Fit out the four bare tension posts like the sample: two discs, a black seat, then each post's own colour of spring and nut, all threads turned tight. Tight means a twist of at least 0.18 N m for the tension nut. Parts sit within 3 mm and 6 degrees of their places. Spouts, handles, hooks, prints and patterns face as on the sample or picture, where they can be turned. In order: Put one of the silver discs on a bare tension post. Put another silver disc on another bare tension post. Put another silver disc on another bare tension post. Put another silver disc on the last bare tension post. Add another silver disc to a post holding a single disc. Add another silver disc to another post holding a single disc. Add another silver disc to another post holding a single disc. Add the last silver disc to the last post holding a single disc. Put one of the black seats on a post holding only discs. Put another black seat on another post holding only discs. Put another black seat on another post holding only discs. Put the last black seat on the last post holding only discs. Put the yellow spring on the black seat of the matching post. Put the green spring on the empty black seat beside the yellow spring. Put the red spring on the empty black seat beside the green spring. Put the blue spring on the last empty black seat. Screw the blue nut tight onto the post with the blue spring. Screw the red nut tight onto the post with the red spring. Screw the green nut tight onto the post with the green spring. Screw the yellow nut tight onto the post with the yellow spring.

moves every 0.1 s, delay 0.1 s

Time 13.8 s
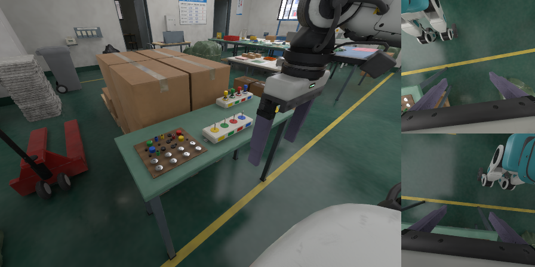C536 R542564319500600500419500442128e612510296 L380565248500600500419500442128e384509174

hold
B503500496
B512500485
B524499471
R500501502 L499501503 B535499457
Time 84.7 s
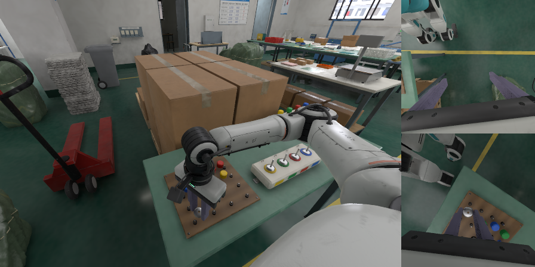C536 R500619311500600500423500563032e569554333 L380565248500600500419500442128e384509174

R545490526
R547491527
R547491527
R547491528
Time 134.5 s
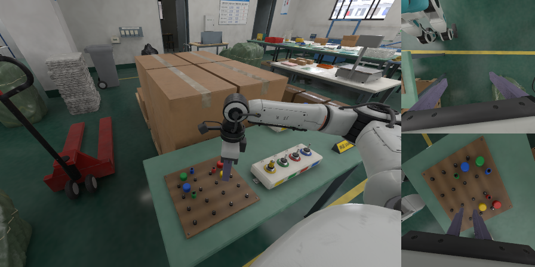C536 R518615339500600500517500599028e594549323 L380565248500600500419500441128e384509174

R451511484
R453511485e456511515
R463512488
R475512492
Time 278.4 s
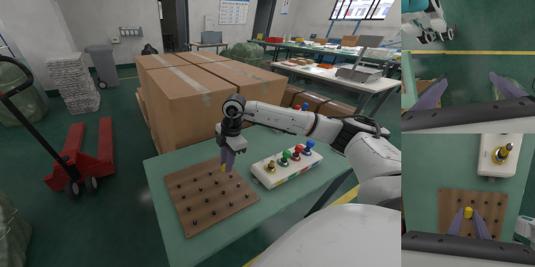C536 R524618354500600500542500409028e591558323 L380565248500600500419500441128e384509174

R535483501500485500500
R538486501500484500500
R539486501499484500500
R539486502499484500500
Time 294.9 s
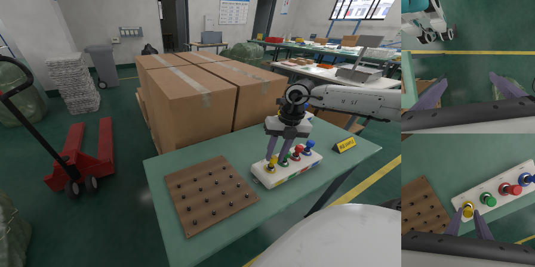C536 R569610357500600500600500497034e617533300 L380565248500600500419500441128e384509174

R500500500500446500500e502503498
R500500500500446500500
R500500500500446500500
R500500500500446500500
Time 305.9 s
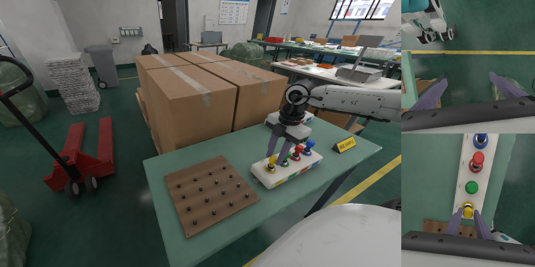C536 R569610357500600500557500418035e617533300 L380565248500600500419500441128e384509174

R500500500500445500500
R500500500500446500500e500505501
R500500500500446500500
R500500500500445500500
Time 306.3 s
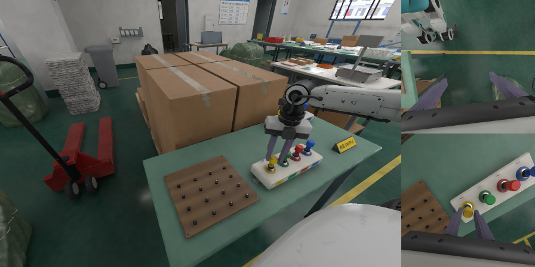C536 R569610357500600500599500486035e617533300 L380565248500600500419500441128e384509174

R500500499500445500500
R500500500500446500500
R500500500500446500500
R500500500500446500500
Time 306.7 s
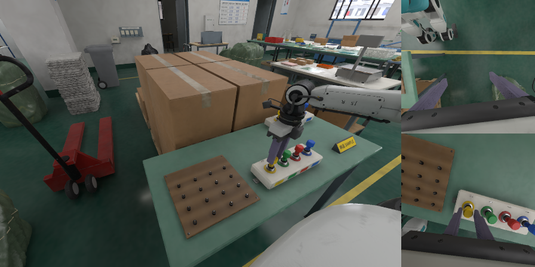C536 R569610357500600500576500564035e617533300 L380565248500600500419500441128e384509174

R500500500500446500500
R500500500500446500500
R500500500500446500500
R500500500500445500500
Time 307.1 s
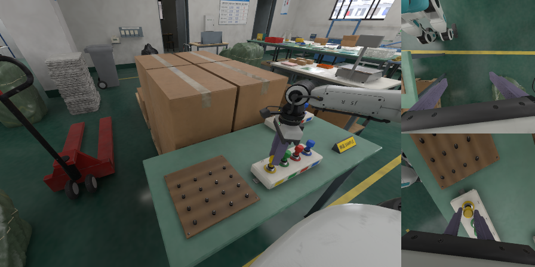C536 R569610357500600500504500600035e617533300 L380565248500600500419500441128e384509174

R500500500500445500500
R500500500500446500500
R500500500500446500500
R500500500500446500481e500504501
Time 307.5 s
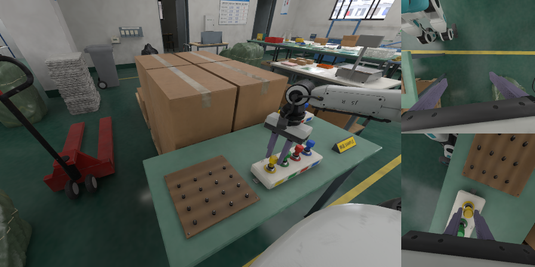C536 R569610357500600500429500570035e617532300 L380565248500600500419500441128e384509174

R500500500500446500500
R500500500500449500500
R500500500500468500500
hold
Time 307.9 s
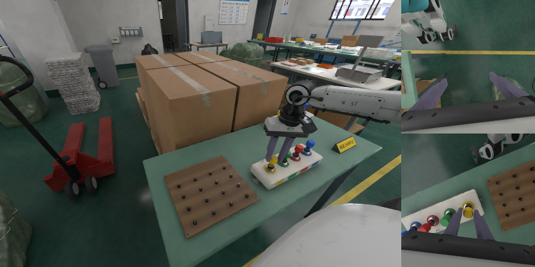C536 R569611357500600500400500497035e617533300 L380565248500600500419500442128e384509174

hold
hold
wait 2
R500500500500523499500
R500500500500546500500
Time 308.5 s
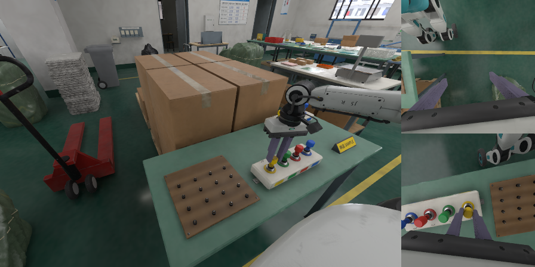C536 R569611357500600500401500487028e617533300 L380565248500600500419500441128e384510174

R500500500500554500500
R501500500500554500500
R501500500500554500500
R501500500500554500500
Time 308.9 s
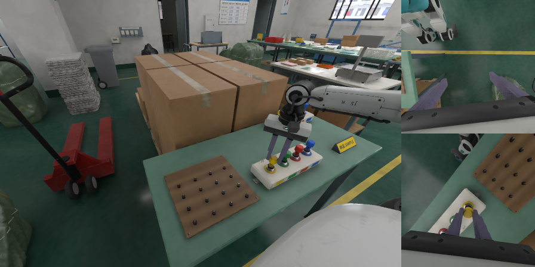C536 R569611357500600500419500559028e617533300 L380565248500600500419500441128e384510174

R501500500500555500500
R501500500500555500500e501503499
R501500500500554500500
R501500500500554500500
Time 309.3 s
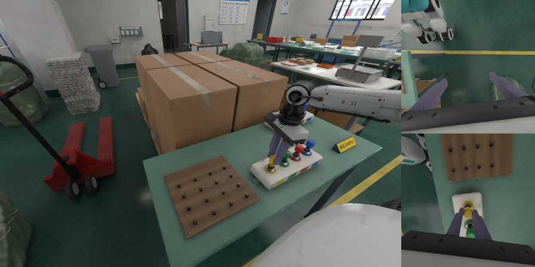C536 R569610357500600500490500599028e617533300 L380565248500600500419500441128e384509174

R501500500500555500500
R501500500500555500500
R501500500500555500500
R501500499500554500500
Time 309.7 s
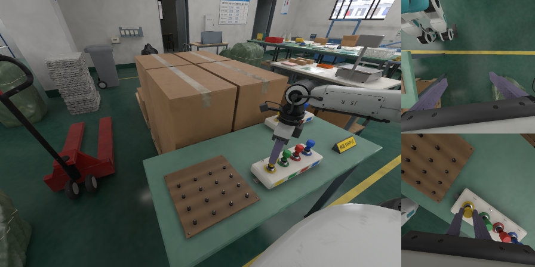C536 R569610357500600500567500575028e617533300 L380565248500600500419500441128e384509174

R501500499500554501500
R501500499500555501500
R500500499499555500500
R500500499499554500500
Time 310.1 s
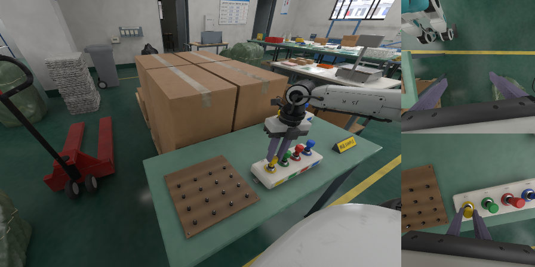C536 R569610357500600501600500501028e617532300 L380565248500600500419500441128e384509174

R500500499500554500500e501504500
R500500500500555500500
R501500500500556500500
R501500500500556500500
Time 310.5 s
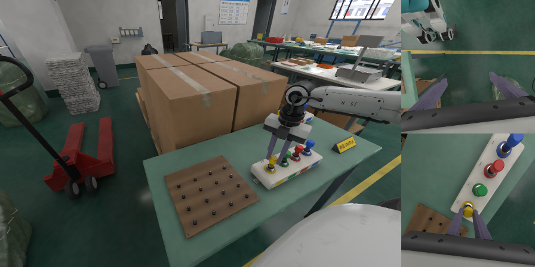C536 R569611357500600500569500428028e617534300 L380565248500600500419500442128e384510174

R500500500500556500500
R501500500499552500500
R501500500500532500500
R500500500500512500500
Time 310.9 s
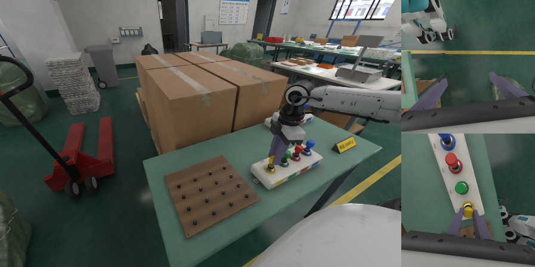C536 R569611357500600500495500400028e617533300 L380565248500600500419500441128e384510174

hold
hold
R499500500500513500500
R499500500500524500500
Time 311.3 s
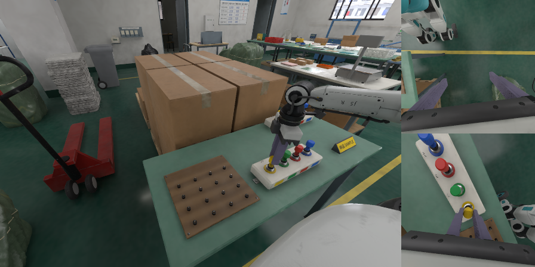C536 R569611357500600500485500401027e617533300 L380565248500600500419500441128e384510174

R500500500500518500500
hold
hold
R500500500500501500514
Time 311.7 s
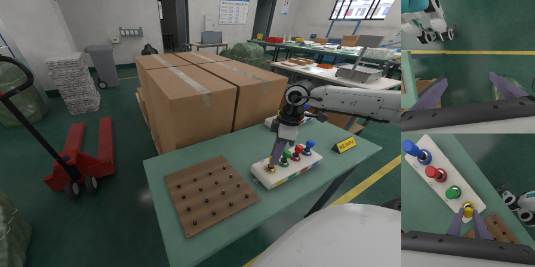C536 R569611357500600500463500407028e617533300 L380565248500600500419500441128e384510174

hold
hold
hold
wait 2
R500498500
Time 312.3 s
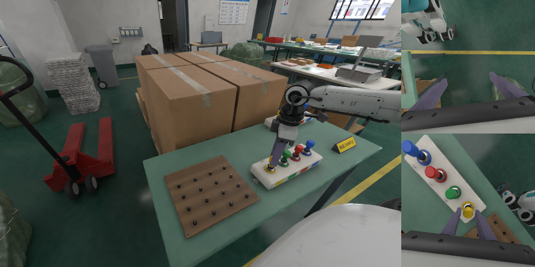C536 R569611357500600500463500407042e617533300 L380565248500600500419500441128e384510174

R500489500
R501479499500500500528
R503469493
R506462487
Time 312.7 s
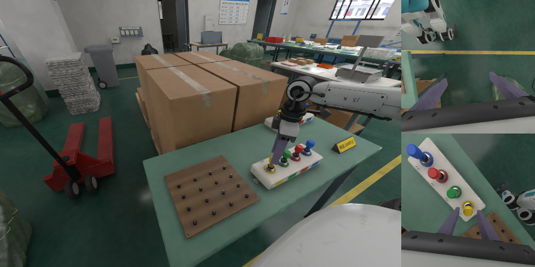C536 R569606356500600500463500407063e617532299 L380565248500600500419500441128e384510174

R509462481
R511467478e509490478
R509474482
R506482487
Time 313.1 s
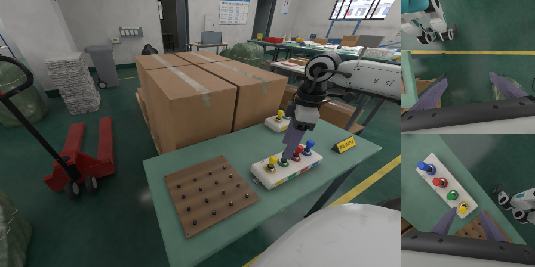C536 R573590349500600501463501407070e621527291 L380565248500600500419500441128e384510174

R503492493
R501498498
hold
hold
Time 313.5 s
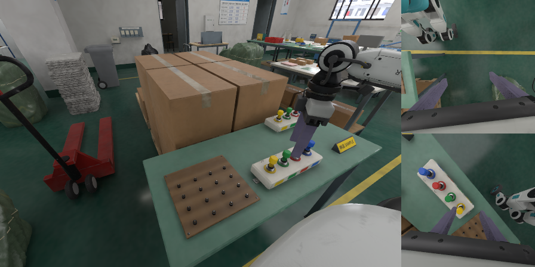C536 R574585345500600500463500407070e622526288 L380565248500600500419500441128e384509174

hold
hold
hold
hold
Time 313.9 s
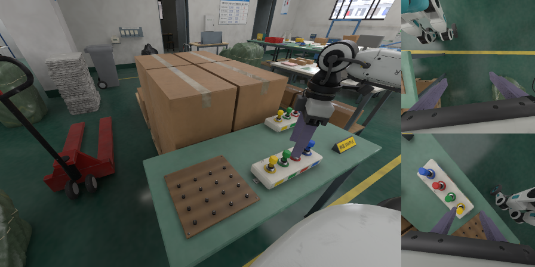C536 R574585345500600500463500407070e622526288 L380565248500600500419500442128e384509174

hold
hold
hold
hold
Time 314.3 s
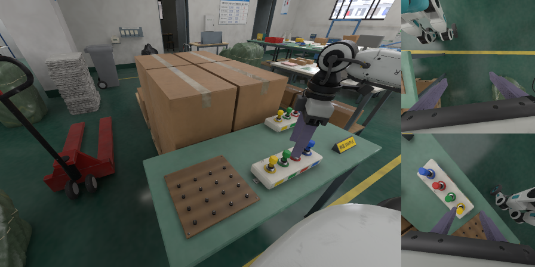C536 R574585345500600500463500407070e622526288 L380565248500600500419500441128e384509174

done
